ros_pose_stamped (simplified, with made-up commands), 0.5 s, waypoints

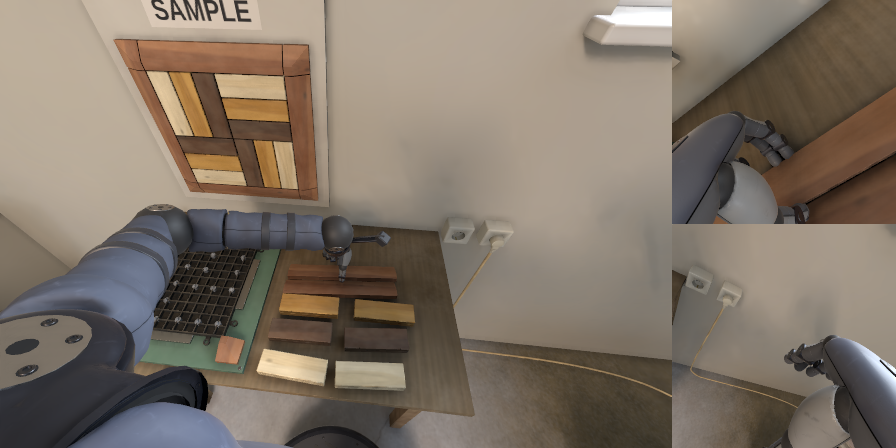R 380 -361 386, 0 0 -100, 100 0 0, 96, tips 15 -12 123, 21 106 124, 4 106 125, -13 107 122, -28 104 102. L 513 188 21, -22 -10 -97, -89 -38 24, 45, tips 15 -16 124, 24 -76 125, 7 -76 125, -10 -40 62, -21 -39 56. Base. Head 24 47. Camera 122 32 655, 62 28 -73, 41 -91 0
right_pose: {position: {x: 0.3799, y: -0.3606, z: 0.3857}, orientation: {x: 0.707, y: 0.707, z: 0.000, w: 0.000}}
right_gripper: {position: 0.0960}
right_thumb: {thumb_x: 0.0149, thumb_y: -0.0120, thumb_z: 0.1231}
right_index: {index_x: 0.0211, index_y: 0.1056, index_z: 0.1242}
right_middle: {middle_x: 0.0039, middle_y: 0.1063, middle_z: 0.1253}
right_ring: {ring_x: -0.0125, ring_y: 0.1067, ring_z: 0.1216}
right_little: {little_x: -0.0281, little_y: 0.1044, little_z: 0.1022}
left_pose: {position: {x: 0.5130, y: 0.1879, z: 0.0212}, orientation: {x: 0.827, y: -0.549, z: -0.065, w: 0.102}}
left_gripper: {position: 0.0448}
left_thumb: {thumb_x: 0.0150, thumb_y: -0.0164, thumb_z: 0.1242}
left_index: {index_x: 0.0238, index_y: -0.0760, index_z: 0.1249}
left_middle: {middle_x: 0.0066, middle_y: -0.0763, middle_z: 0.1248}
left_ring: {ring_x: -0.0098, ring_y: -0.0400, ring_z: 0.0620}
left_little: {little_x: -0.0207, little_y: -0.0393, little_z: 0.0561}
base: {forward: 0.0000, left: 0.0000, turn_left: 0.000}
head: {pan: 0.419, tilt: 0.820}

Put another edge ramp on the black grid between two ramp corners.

right_pose: {position: {x: 0.3806, y: -0.3601, z: 0.3857}, orientation: {x: 0.707, y: 0.707, z: 0.000, w: 0.000}}
left_pose: {position: {x: 0.5015, y: 0.2071, z: 0.0641}, orientation: {x: 0.780, y: -0.613, z: -0.077, w: 0.100}}
left_gripper: {position: 0.0296}
left_thumb: {thumb_x: 0.0178, thumb_y: -0.0467, thumb_z: 0.1163}
left_index: {index_x: 0.0226, index_y: -0.0616, index_z: 0.1220}
left_middle: {middle_x: 0.0062, middle_y: -0.0624, middle_z: 0.1208}
left_ring: {ring_x: -0.0097, ring_y: -0.0405, ring_z: 0.0577}
left_little: {little_x: -0.0210, little_y: -0.0405, little_z: 0.0524}
